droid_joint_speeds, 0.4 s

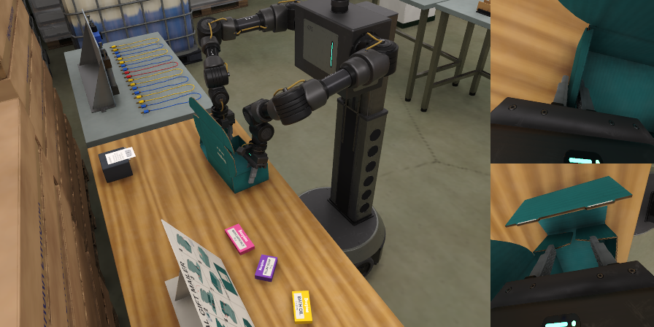R joints 90 15 -112 93 -67 -3 77, 522 -125 90, 5 1 -100, -100 -2 -5, 66. L joints 86 9 -120 99 -64 -29 1, 521 111 40, 35 7 -94, 2 -100 -7, 16. Torso joints 788. Base. Camera 1061 1253 1117, -33 -71 -62, -88 47 -7

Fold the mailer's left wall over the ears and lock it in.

[0.00, -0.01, 0.00, -0.01, 0.00, 0.01, 0.00, 0.39, -0.08, 0.03, -0.04, -0.07, 0.09, -0.05, -0.10, 0.87, 0.000, 0.000, 0.000, 0.000]
